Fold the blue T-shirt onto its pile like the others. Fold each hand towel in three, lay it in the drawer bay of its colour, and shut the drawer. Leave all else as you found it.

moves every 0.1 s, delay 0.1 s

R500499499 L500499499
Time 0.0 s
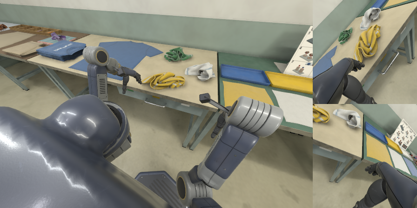C550 R563597306500600500567500574096t515488623i521606624m504606625r487607622l472604602e529613256 L464596367500600500433500426096t515512623i521394624m504394625r487393622l472396602e430611317 E542549

R500498499 L500498499
R500495499e500495500 L500494499e500495500
R500490499e500491499 L500490499e500491499
R500486498e500486499 L500485498e500486499
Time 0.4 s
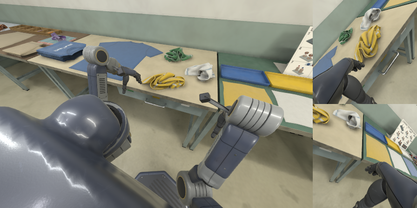C550 R563597306500600500567500574096t515488623i521606624m504606625r487607622l472604602e529614256 L464596367500600500433500426096t515512623i521394624m504394625r487393622l472396602e430612317 E542549

R500482498e500482500 L500481498e500483500
R500478499e500479502 L500477499e500479502
R500474499e500476504 L500474499e499476504
R500476499e500478502 L500476499e500478502
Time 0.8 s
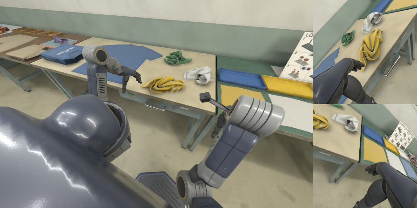C550 R563596306500600500567500574096t515488623i521606624m504606625r487607622l472604602e529614256 L464595367500600500433500426096t515512623i521394624m504394625r487393622l472396602e430612317 E542549

R500478498e500479501 L500478498e500479500
R501480498e500480500 L500479498e500480500
R501479499e500480500 L500479499e500480500
R500479499e500479500 L500479499e500480500
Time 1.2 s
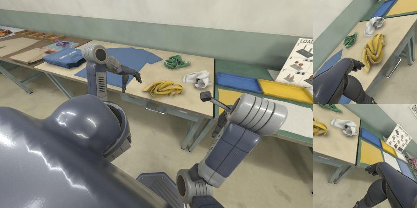C550 R563595306500600500567500574096t515488623i521606624m504606625r487607622l472604602e529613257 L464594367500600500433500426096t515512623i521394624m504394625r487393622l472396602e430611318 E542549

R499480499e500480499 L500480499e500481499
R500480498e500480499 L500479498e500480500
R500480498e500480499 L500480498e500481499
R500479499e500480500 L501479499e500480500
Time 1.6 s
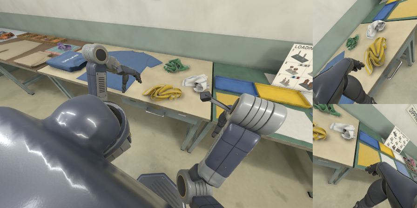C550 R563595306500600500567500574096t515488623i521606624m504606625r487607622l472604602e529613257 L464594367500600500433500426096t515512623i521394624m504394625r487393622l472396602e430611318 E542549

R500480499e500480500 L500479499e500480500
R500479499e500480500 L500479498e500480500
R500479498e500479500 L500478498e500480500
R500478498e500479500 L500478499e500479501
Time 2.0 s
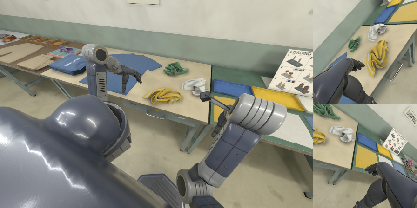C550 R563595306500600500567500574096t515488623i521606624m504606625r487607622l472604602e529613257 L464595367500600500433500426096t515512623i521394624m504394625r487393622l472396602e430611318 E542549

R500479498e500479500 L500479499e500480500
R500480499e500480500 L500479498e501480500
R500481499e500481499 L500480498e501481499
R500480498e500480499 L501480499e500481499
